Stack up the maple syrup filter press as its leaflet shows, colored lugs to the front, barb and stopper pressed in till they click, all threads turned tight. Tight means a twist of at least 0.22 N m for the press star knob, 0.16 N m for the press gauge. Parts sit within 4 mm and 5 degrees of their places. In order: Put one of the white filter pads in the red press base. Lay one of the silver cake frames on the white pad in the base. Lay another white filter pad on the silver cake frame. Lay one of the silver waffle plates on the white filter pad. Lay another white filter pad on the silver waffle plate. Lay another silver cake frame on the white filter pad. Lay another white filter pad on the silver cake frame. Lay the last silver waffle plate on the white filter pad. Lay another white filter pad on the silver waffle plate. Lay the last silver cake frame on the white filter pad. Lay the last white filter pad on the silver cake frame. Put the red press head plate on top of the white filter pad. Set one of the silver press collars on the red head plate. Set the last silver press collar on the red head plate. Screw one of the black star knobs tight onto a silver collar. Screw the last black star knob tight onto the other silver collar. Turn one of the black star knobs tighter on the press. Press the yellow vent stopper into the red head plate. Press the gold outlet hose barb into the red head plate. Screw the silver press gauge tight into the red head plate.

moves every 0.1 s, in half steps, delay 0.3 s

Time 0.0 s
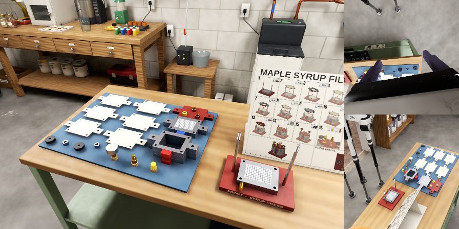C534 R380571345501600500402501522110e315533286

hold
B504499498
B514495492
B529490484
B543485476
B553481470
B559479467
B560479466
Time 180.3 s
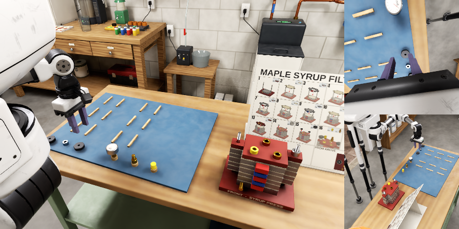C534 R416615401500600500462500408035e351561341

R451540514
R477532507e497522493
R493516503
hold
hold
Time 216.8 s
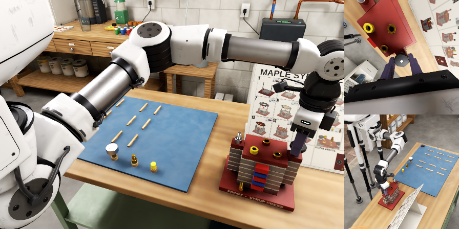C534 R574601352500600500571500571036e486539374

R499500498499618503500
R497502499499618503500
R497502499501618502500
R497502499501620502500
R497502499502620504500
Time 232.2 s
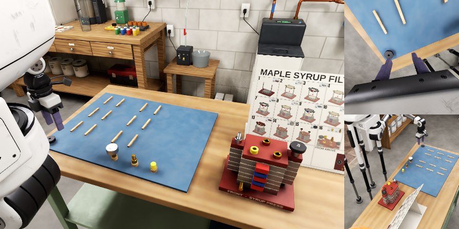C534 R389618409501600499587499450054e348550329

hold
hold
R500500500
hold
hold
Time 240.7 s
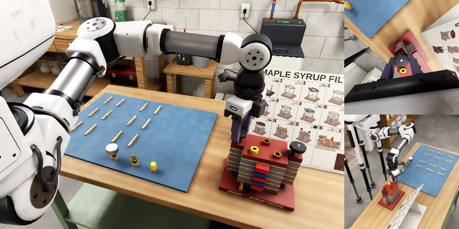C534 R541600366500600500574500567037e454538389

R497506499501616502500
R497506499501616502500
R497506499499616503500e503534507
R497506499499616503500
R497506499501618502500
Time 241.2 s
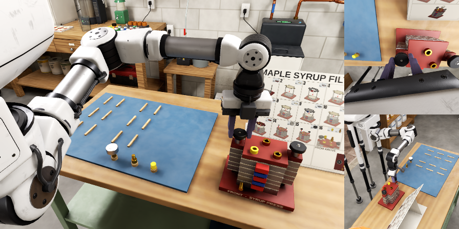C534 R541600366501600500598499480037e454544391

R497506499501618502500
R497506499502616504500
R497506499500616504500
R498506501500616504500
R499506498501618502500
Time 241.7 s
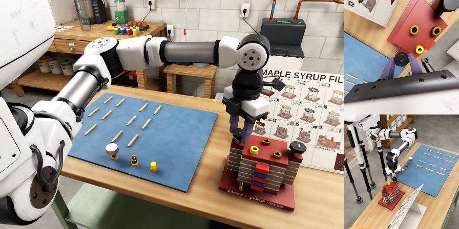C534 R541600366501600500527499404037e454551393

R499506498501618502500e505524502
R499506498501616502500
R499506498501616502500
R499506498501616502500e497488499
R499506498501618502500
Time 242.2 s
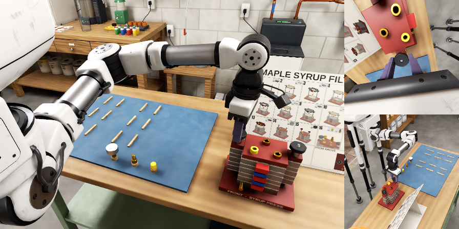C534 R541600366501600500441500419037e455555393

R499506498501618502500
R499506498499618503500
R499506498499616503500
R499506498501616502500e504506500
R499506498502616504500e499482498
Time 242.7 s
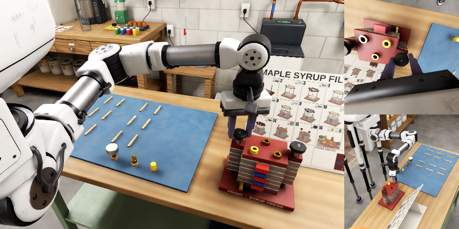C534 R541600366501600500400501506037e456555393

R497506499502616504500
R497506499502616504500
R497506499502618504500
R497506499502610504500
R497506499502572504500
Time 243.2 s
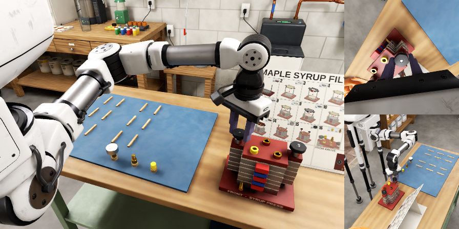C534 R541600366501600500451501587037e456555393

R497506499501532502500
hold
hold
R500500500500500500500
hold
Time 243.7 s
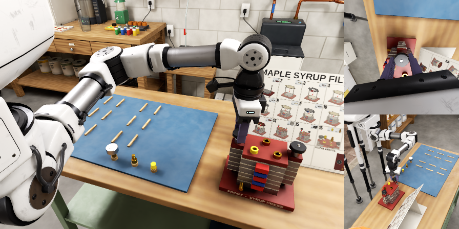C534 R541600366501600500511500599037e456557393

hold
hold
R500500500500500500510
R500500500500500500508
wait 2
R500500500500496500500
R498502501501462502500
R497504499501420502500
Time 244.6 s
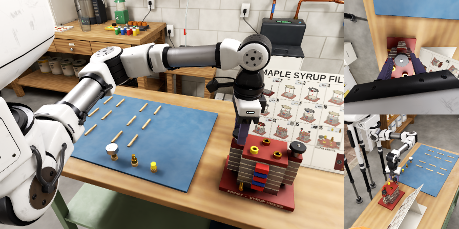C534 R541600366501600500511500599047e456557393

R499504498500392500500
R500502500500382500500
R500500500501380497500
R500500500501382497500
R498500501500382500500
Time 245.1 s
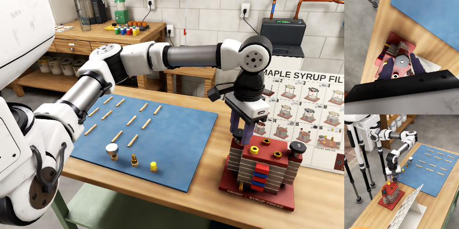C534 R541601366500600500457500590045e456555393

R500500500500382500500
R502500499499382498500
R500500500499382498500
R500500500499382498500
R500498500500382500500
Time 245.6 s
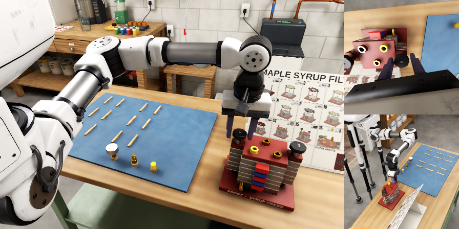C534 R541601366499600500400499509045e455550392

R500498500502382499500
R500500500501382497500
R500500500501382497500
R500500500499382498500
R500498500499382498500
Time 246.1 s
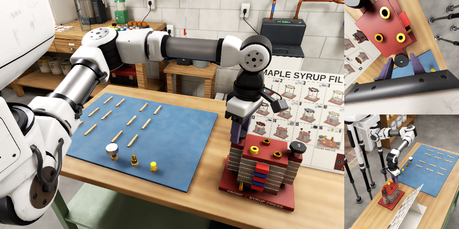C534 R541601366500600500440500420045e455544391

R500498500499382498500
R500500500499382498500e500500500
R501500502500382500500e501506502
R500502500500382500500e500500500
R500500500500382500500e501504502
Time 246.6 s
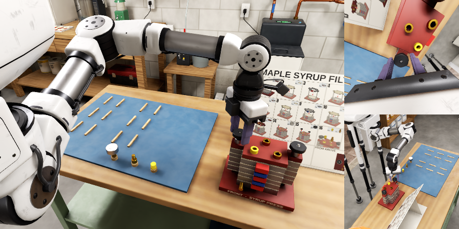C534 R541601366500600500547500412045e454537389

R499498498501382497500e499506503
R500500500501382497500
R500500500500382500500e502500499
R500500500500382500500
R501500502499382498500e500488496
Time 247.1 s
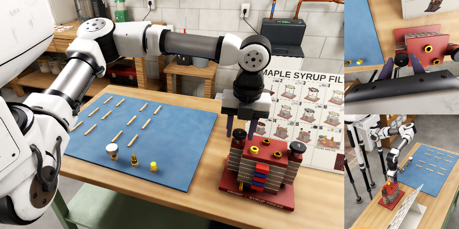C534 R541601366501600500599499484045e454539390

R500498500499384498500
R500500500500418500500
R500500500500462500500
hold
hold
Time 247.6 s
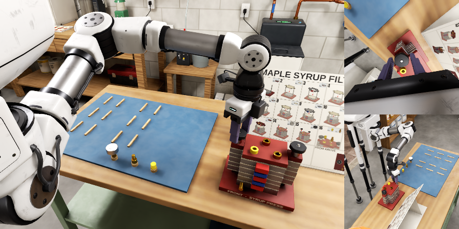C534 R541601366500600500566500575045e454535388

R500500500500500500479
hold
hold
hold
R500500500500504500500
R500500500500538500500
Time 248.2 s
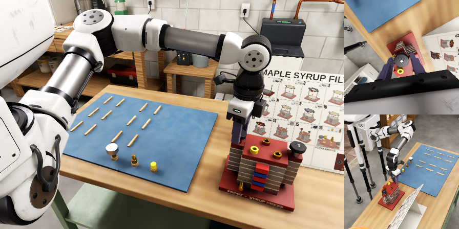C534 R541601366500600500559500580041e454534388

R500500500501582502500e501528511
R500500500501610502500
R500500500501616502500
R500500500499618503500
R500500500499618503500
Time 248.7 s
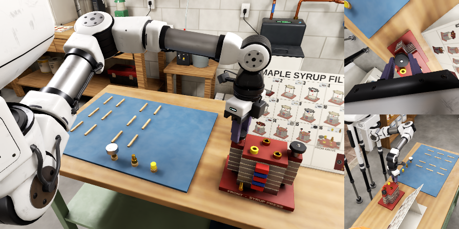C534 R541601366500600500578500562036e454536389

R500500500501618502500
R500502500501618502500
R500502500501618502500e505530506
R500502500501618502500
R500502500501618502500
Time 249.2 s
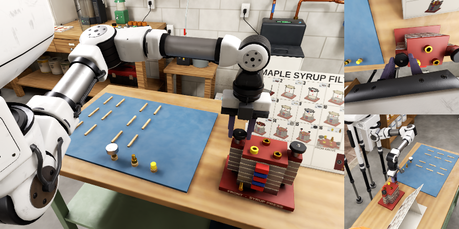C534 R541601366501600500594499466036e454543391

R500502500501618502500
R500502500501618502500
R500502500501620502500
R502502499501620502500
R501502497501618502500e505520502
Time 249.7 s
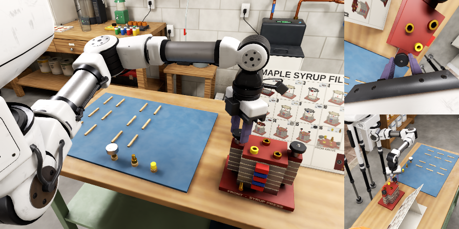C534 R541601366501600499510499400036e455551392

R501502497500618500500
R499502498500618500500
R499502498500618500500
R499502498500618500500
R499502498501620502500e497490499
